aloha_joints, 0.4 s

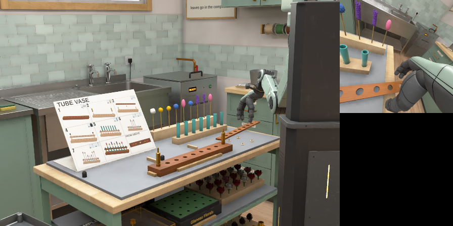R joints 1 41 67 17 -80 -16, 791 78 72, -13 11 -99, 94 34 -9, 80, tips 19 9 149, 31 108 150, 8 108 150, -13 49 80. Torso joints 652. Base. Camera -1382 484 592, 98 0 -22, 0 -100 -1
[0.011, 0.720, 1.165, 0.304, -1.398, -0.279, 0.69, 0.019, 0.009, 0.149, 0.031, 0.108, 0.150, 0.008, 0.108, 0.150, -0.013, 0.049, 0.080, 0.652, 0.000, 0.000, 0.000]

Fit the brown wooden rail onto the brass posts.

[0.027, 0.745, 1.098, 0.403, -1.362, -0.620, 0.56, 0.019, 0.015, 0.149, 0.031, 0.097, 0.150, 0.008, 0.097, 0.150, -0.014, 0.049, 0.079, 0.652, 0.000, 0.000, 0.000]
